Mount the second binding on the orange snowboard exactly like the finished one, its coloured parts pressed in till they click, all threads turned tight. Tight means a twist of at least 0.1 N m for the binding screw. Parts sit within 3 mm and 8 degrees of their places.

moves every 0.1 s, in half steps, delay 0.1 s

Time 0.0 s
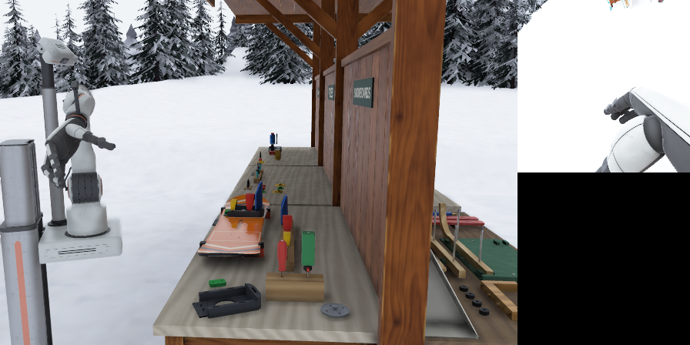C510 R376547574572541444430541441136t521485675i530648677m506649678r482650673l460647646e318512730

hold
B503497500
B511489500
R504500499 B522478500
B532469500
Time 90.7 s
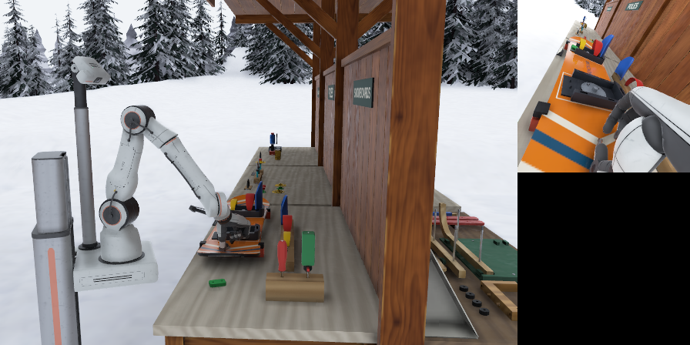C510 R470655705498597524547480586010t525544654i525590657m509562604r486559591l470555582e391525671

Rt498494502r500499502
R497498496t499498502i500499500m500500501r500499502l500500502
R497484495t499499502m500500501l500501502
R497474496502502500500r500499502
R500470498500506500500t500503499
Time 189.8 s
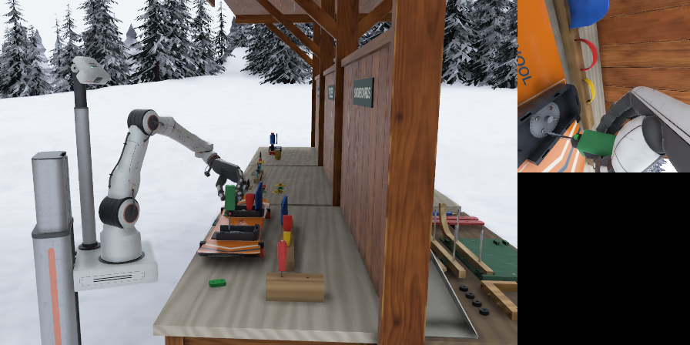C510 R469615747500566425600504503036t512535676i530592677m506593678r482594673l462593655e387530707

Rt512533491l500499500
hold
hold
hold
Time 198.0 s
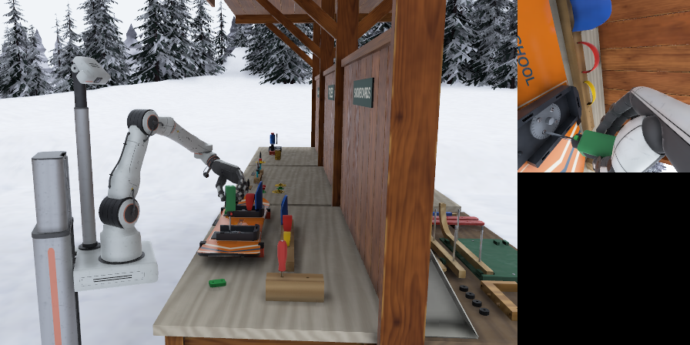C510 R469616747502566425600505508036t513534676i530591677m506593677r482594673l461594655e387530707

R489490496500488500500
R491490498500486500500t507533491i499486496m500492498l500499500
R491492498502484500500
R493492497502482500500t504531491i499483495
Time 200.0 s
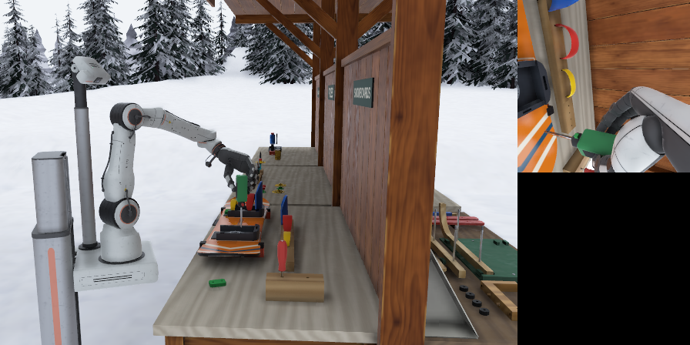C510 R483599721510567426598505519036t514536676i530593678m506594678r483594673l461593655e377523685

R554490405500506498500
R554492407500506498500
R556494407500506498500
R556496407500506498500t498530491i500483495l501499500
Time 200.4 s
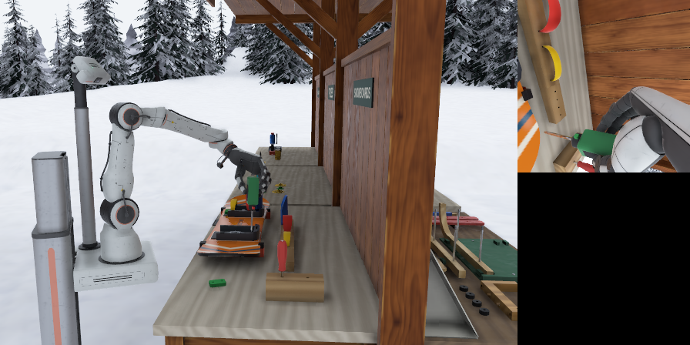C510 R496598698506567426599506513036t514536676i530593678m506594678r483594673l461594655e378523681

R554498407498506498500
R554500407498506498500
R554500407500506498500
R556500405500506498500
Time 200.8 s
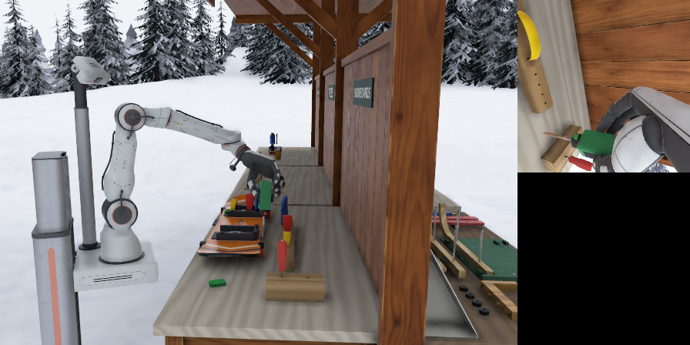C510 R508598678501567426600506507036t513536676i530592678m506594678r483595673l461594655e382524681

R556502405500504498500
R556504407497504496500t498530491i499484495l501498500
R554506407497506496500
R555508409500506498500
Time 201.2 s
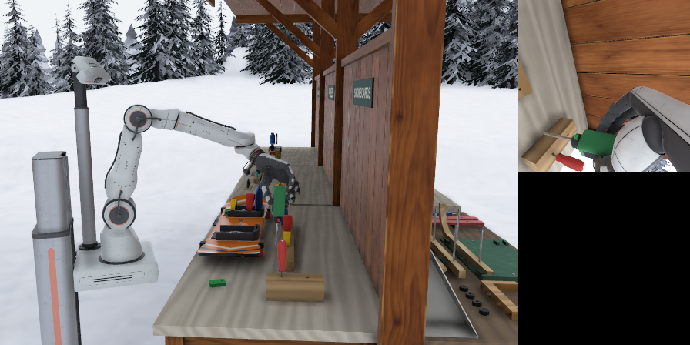C510 R520599657497567426600506502036t513536676i530592678m506594678r483595673l462594655e391526680

R555510409500504498500
R555512409497504496500
R553516411497506496500
R552520414500506498500
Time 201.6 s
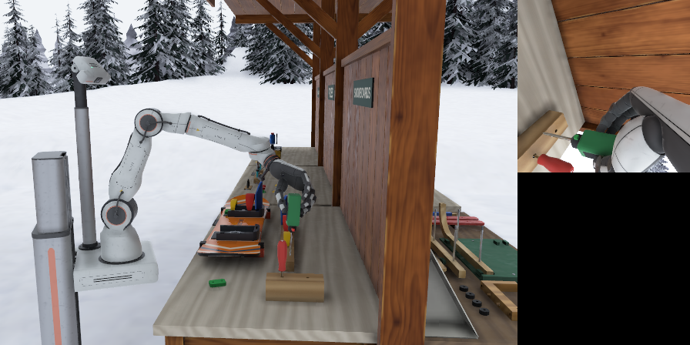C510 R531602639494567426600506497036t512536676i530592678m506594678r483595673l462594655e400528678

R548526418500504498500
R536524437497502496500t497530491
R524518458497502496500
R512506481
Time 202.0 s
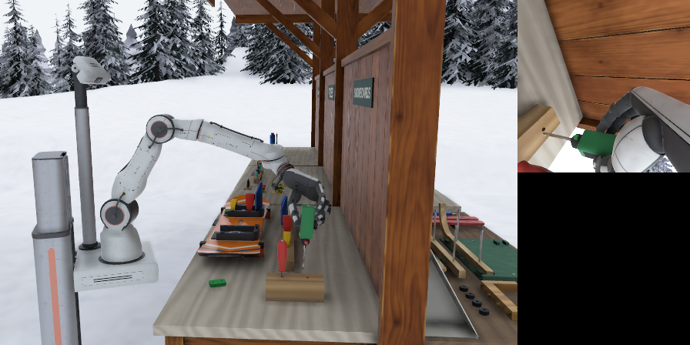C510 R540608622491567426600506493036t512536676i530592678m506594678r483595673l462595655e413534673

hold
hold
hold
hold
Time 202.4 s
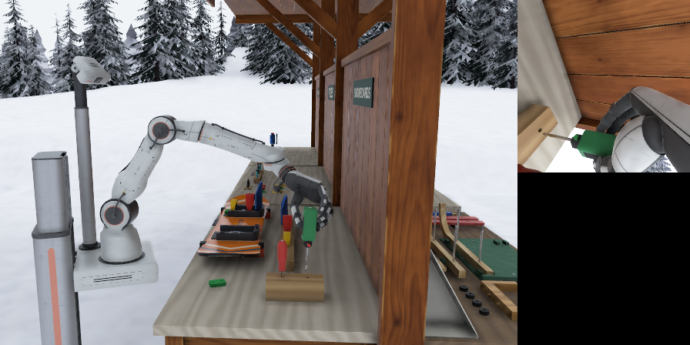C510 R541609622492567426600505493036t512536676i530592678m506594678r483595673l462595655e413535673

hold
R498496502
R497496505
hold
hold
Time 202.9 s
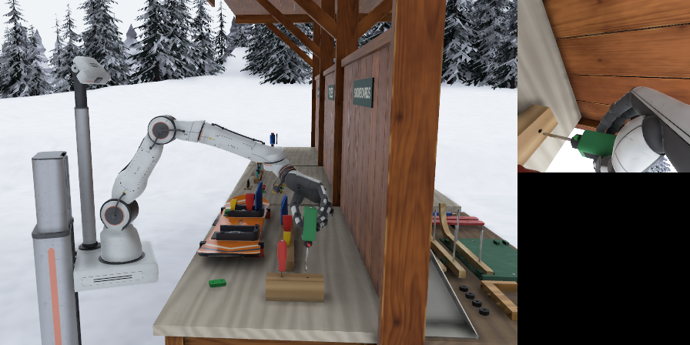C510 R541609622492567426600505493036t512536676i530592678m506594678r483595673l462595655e413534673

hold
R497508496500500498500
R495518495501500496500
R495520497
R498514500
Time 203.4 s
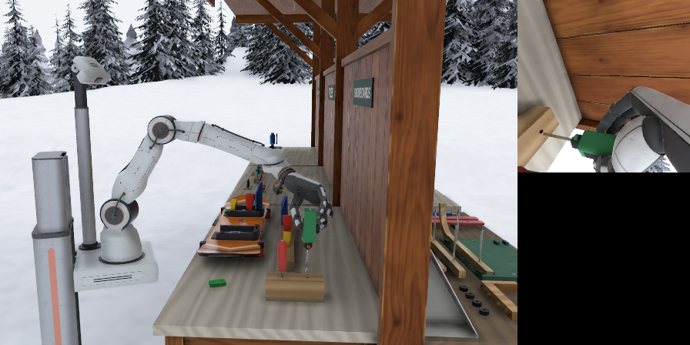C510 R541612622493567426600503493036t512536676i530592678m506594678r483595673l462595655e413534673

R498512500
R496510501
R496508501
R496508501500500500500
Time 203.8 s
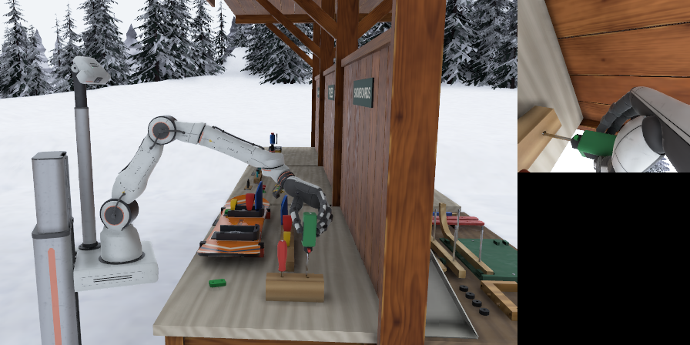C510 R541613622493567426600502493036t511535676i530591677m506594678r483595673l461595655e413535673

hold
hold
R496494499
R496482499t501530492i500486496
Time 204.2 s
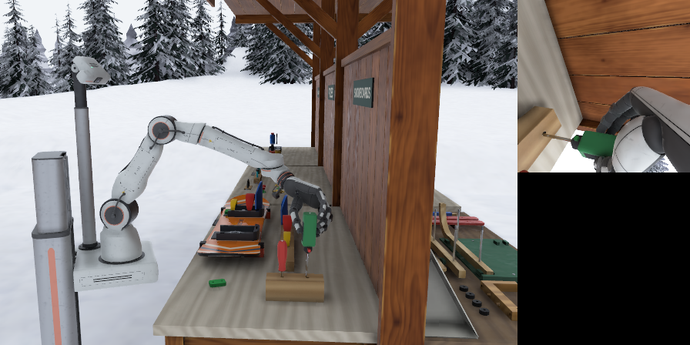C510 R541613622494567426600502494036t510535676i530591677m506594678r483595673l461595655e413535673

R499472504
R502468510
R502480510
hold
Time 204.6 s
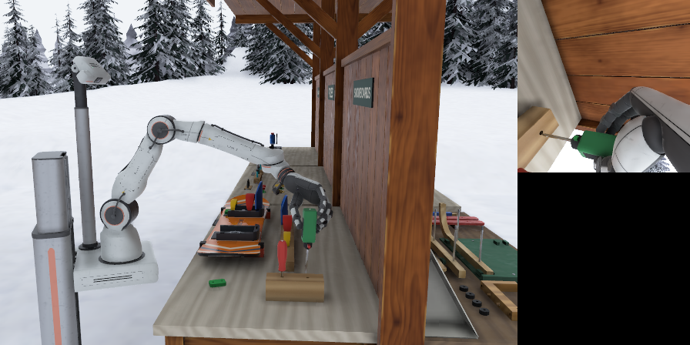C510 R541609623493567426600503493036t511535676i530591677m506594678r483595673l462595655e412534673

R498496500
hold
hold
hold
R495506495500500498500
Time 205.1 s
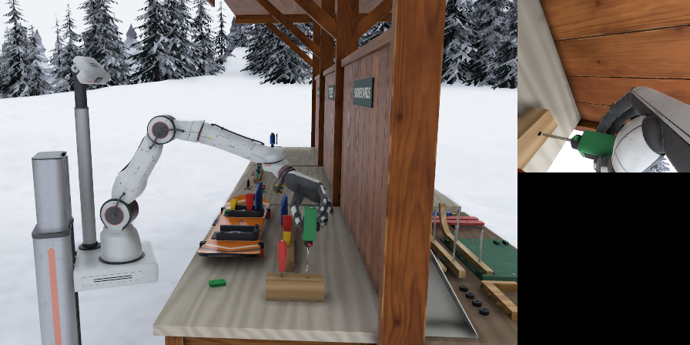C510 R542609623493567426600503493036t511535676i530591677m506594678r483595673l462595655e413534673

R492516491501500496500
R493520493
R496514499
R498512500
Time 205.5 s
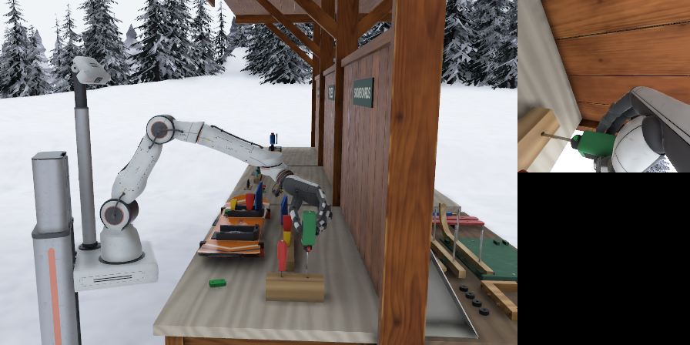C510 R541613622494568427600501493036t511535676i530591677m506594678r483595673l462595655e412534673

R498510500
hold
hold
hold
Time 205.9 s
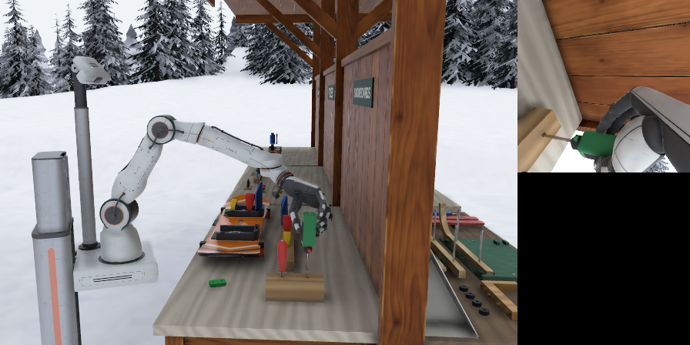C510 R541613622495567426600500493036t510535676i530591677m506593678r483595673l461595655e413534673

R496494499
R496482501
R499472504
R502470510
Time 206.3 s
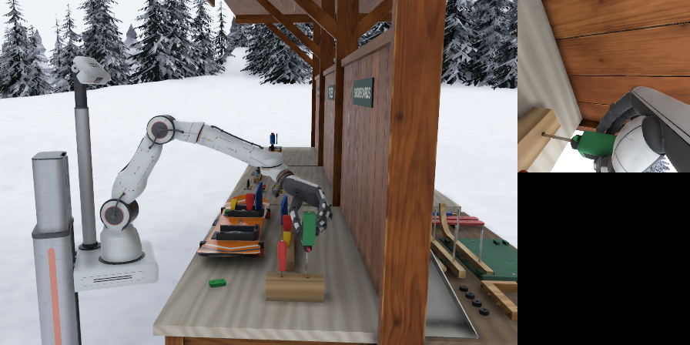C510 R541611622494567426600501493036t511535676i530591677m506593678r483595673l462595655e412534673

R502480508
Rt502530492
hold
hold
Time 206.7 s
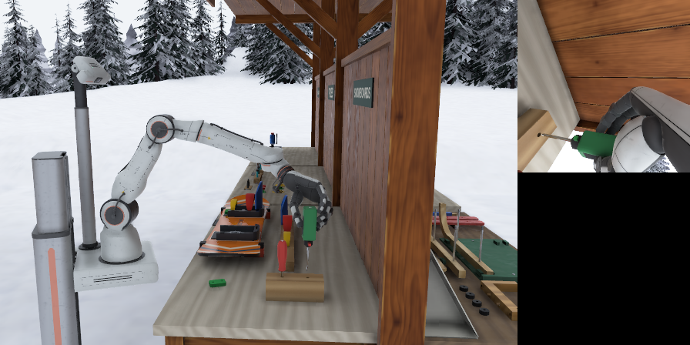C510 R541609623494568427600501493036t511535676i530591677m506593678r483595673l462595655e412534673

R495508495497500496500
R494518491497500495500
R494520491497500496500
R497516495
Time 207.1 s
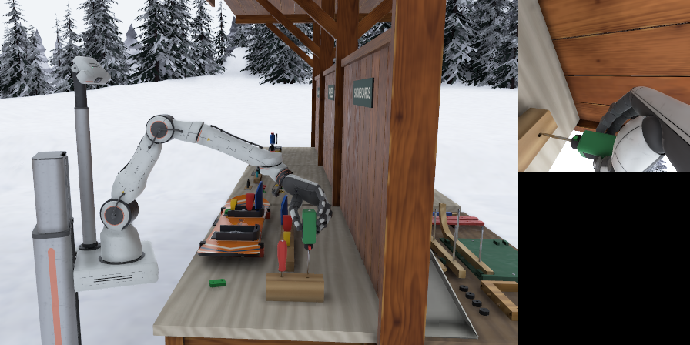C510 R541611622496567426600498493036t511535676i530591678m506593678r483595673l462595655e412534673

R498514498
R496510501
hold
hold
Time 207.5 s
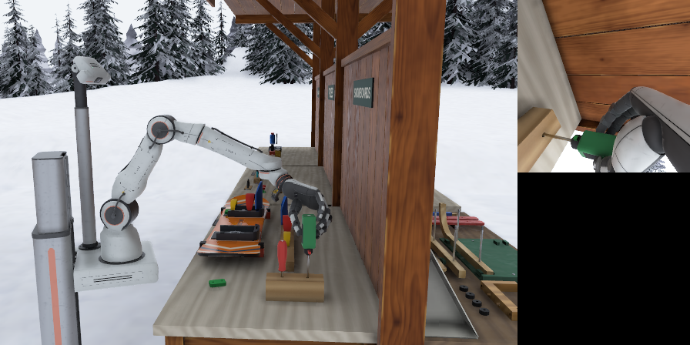C510 R541615621496566425600498493036t511535676i530591677m506593678r483595673l462595655e412534673

R498496500
hold
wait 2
R498518500
R498540502
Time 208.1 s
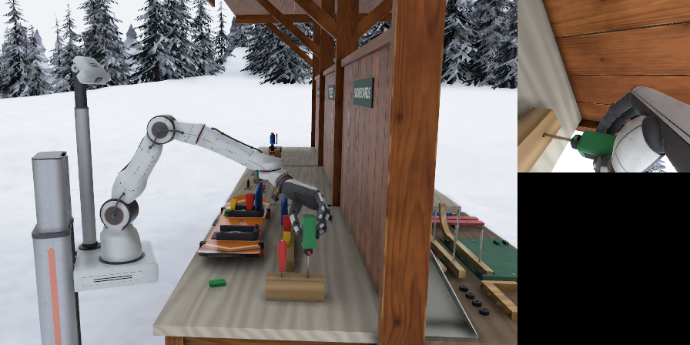C510 R541616621496566425600498493036t511535676i530591677m506593678r483595673l462595655e413534673

R498554500
R498548500
R496536501
R496524501
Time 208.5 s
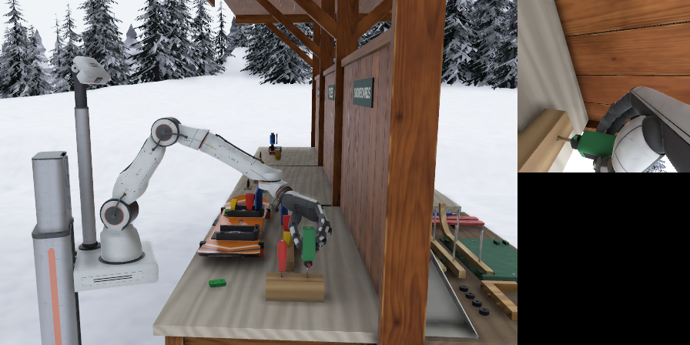C510 R541626621496566425600499493036t511535676i530591678m506593678r483595673l462595655e416536673

R498510500
hold
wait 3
Rt500516497i499493498m500495499r500498499l500499500
Rt501500500i500499500m500499500r500499500l500499500
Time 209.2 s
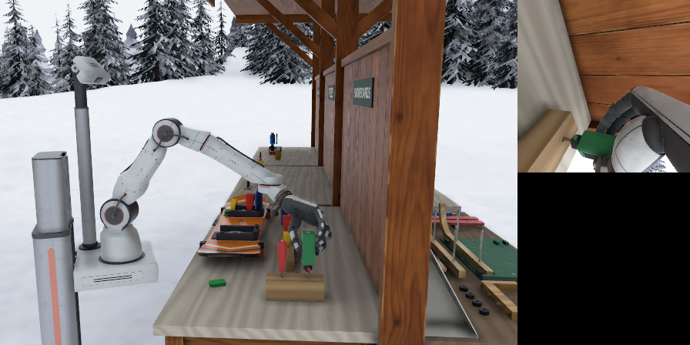C510 R541629621496566425600498493036t511535676i530591678m506593678r483595673l462595655e417537673

Rt500499500i500501500m500501500r500501500l500501500
R498498500t500499500i500502500m500502500r500502500l500502500
Rt499499500i500503500m500503500r500503500l500504500
Rt499498500i500503500m500503500r500503500l500504500
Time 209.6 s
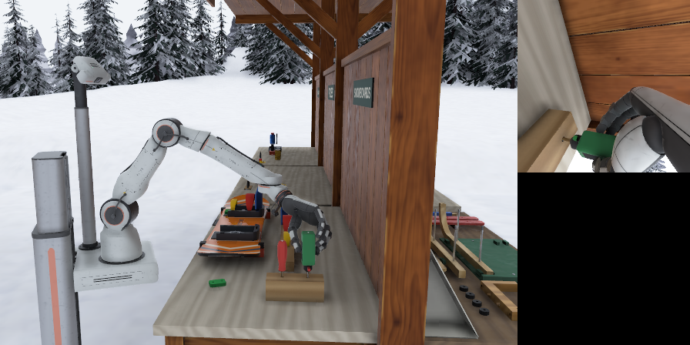C510 R541629621496566425600498493041t512532676i530593678m506595678r483596673l462596655e417537673

Rt503494500i500509500m500508500r500509500l500511500
Rt506495500i500510500m500509500r500509499l500511500
Rt508497500l499508500
Rt506500500i500504500
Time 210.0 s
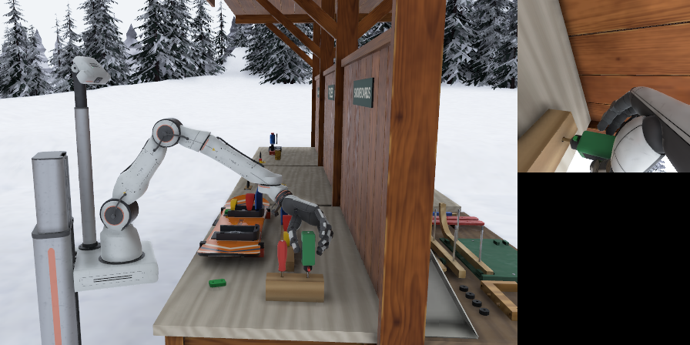C510 R541629621496566425600498493055t516527677i530603678m506604678r483605673l462607655e417537673

hold
Rt502501500
R498490509r500499500
R499478523
R500464539
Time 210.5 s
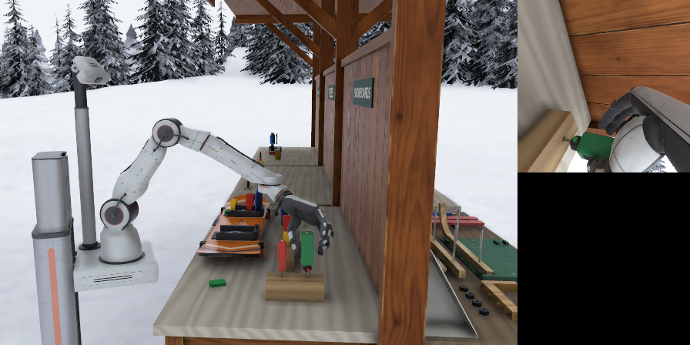C510 R541629622496566425600498493056t521527677i530605678m506605678r483606672l461608655e417537673

R502456549
R501456547
R500464539
R499476525
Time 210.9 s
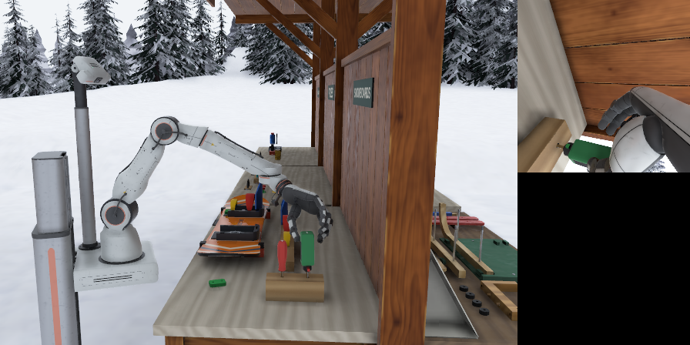C510 R541619632496566425600498493056t521528677i530605678m506605678r483606672l461608655e414535677

R498488511
hold
hold
hold
hold
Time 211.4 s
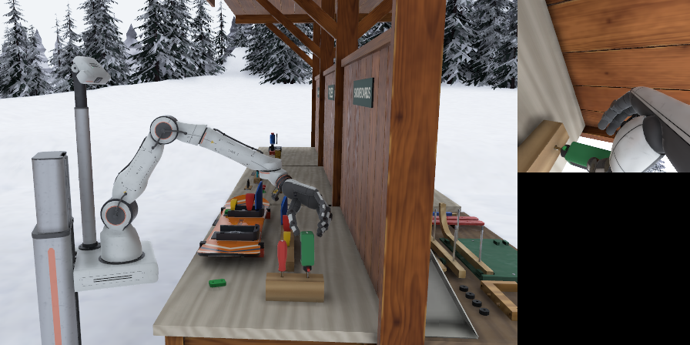C510 R541617634496566425600498493056t521528677i530605678m506605678r483606672l461608655e414535677

R498498498
hold
R498498498
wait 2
Rt500499500i499502501m500499499
Rt500490502i498513503m500486492r500492497l500498500
Rt500475502i495528502m501469471r500473482l504479495
Rt501466500i493535498m502460445r503451449l509453473
